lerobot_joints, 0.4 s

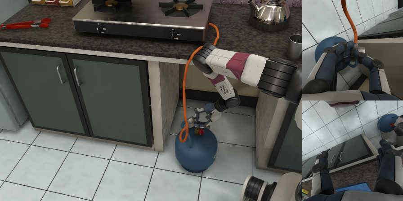R joints 170 6 82 108 -49 -76 4, 456 69 932, 0 0 -100, 0 100 0, 126, tips 0 -75 145, 23 74 147, 0 74 147, -23 74 147. L joints 93 62 60 85 -126 -70 -45, 410 589 424, -31 57 -76, 17 82 54, 3, tips 0 9 141, 23 -5 146, 0 -11 145, -23 -9 146. Torso joints 20. Camera -555 130 1527, 59 46 -66, 58 -81 -6
{"right_j1.pos": 169.8, "right_j2.pos": 5.6, "right_j3.pos": 82.0, "right_j4.pos": 108.2, "right_j5.pos": -48.9, "right_j6.pos": -75.6, "right_j7.pos": 4.2, "right_grip.pos": 100, "right_thumb_x.pos": 0.0, "right_thumb_y.pos": -75.3, "right_thumb_z.pos": 145.1, "right_index_x.pos": 23.0, "right_index_y.pos": 73.6, "right_index_z.pos": 146.7, "right_middle_x.pos": 0.0, "right_middle_y.pos": 73.6, "right_middle_z.pos": 146.7, "right_ring_x.pos": -23.0, "right_ring_y.pos": 73.6, "right_ring_z.pos": 146.7, "left_j1.pos": 93.0, "left_j2.pos": 62.4, "left_j3.pos": 60.4, "left_j4.pos": 85.5, "left_j5.pos": -126.1, "left_j6.pos": -70.4, "left_j7.pos": -44.8, "left_grip.pos": 2, "left_thumb_x.pos": 0.0, "left_thumb_y.pos": 9.0, "left_thumb_z.pos": 141.2, "left_index_x.pos": 23.0, "left_index_y.pos": -5.2, "left_index_z.pos": 145.8, "left_middle_x.pos": 0.0, "left_middle_y.pos": -11.3, "left_middle_z.pos": 144.8, "left_ring_x.pos": -23.0, "left_ring_y.pos": -8.7, "left_ring_z.pos": 145.8, "t1.pos": 19.9}

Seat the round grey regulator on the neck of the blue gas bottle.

{"right_j1.pos": 169.8, "right_j2.pos": 5.6, "right_j3.pos": 82.0, "right_j4.pos": 108.3, "right_j5.pos": -48.9, "right_j6.pos": -75.5, "right_j7.pos": 4.3, "right_grip.pos": 100, "right_thumb_x.pos": 0.0, "right_thumb_y.pos": -75.3, "right_thumb_z.pos": 145.1, "right_index_x.pos": 23.0, "right_index_y.pos": 73.6, "right_index_z.pos": 146.8, "right_middle_x.pos": 0.0, "right_middle_y.pos": 73.6, "right_middle_z.pos": 146.8, "right_ring_x.pos": -23.0, "right_ring_y.pos": 73.6, "right_ring_z.pos": 146.8, "left_j1.pos": 94.7, "left_j2.pos": 73.6, "left_j3.pos": 61.2, "left_j4.pos": 98.6, "left_j5.pos": -131.3, "left_j6.pos": -67.6, "left_j7.pos": -30.8, "left_grip.pos": 0, "left_thumb_x.pos": 0.0, "left_thumb_y.pos": -10.1, "left_thumb_z.pos": 130.1, "left_index_x.pos": 23.0, "left_index_y.pos": 7.4, "left_index_z.pos": 139.8, "left_middle_x.pos": 0.0, "left_middle_y.pos": -3.3, "left_middle_z.pos": 141.5, "left_ring_x.pos": -23.0, "left_ring_y.pos": 6.3, "left_ring_z.pos": 139.3, "t1.pos": 19.9}
